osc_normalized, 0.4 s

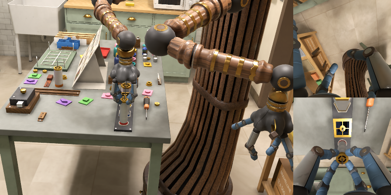R 517 161 149, 0 0 -100, -41 91 0, 33, tips 0 -26 178, 26 0 178, 0 27 179, -26 0 179. L 208 739 208, 0 0 -100, 99 11 0, 45, tips 0 33 179, 145 0 158, 0 -32 179, -146 0 158. Base. Camera 928 1402 872, -34 -81 -48, -93 35 6

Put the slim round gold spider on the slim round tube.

[0.010, -0.005, 0.112, 0.000, 0.000, 0.000, 0.59, 0.000, -0.045, 0.004, 0.051, -0.002, 0.007, 0.002, 0.048, 0.007, -0.048, 0.001, 0.009, 0.000, 0.000, 0.000, 0.000, 0.000, 0.000, 0.53, 0.000, 0.000, 0.000, 0.000, 0.000, 0.000, 0.000, 0.000, 0.000, 0.000, 0.000, 0.000, 0.000, 0.000, 0.000]
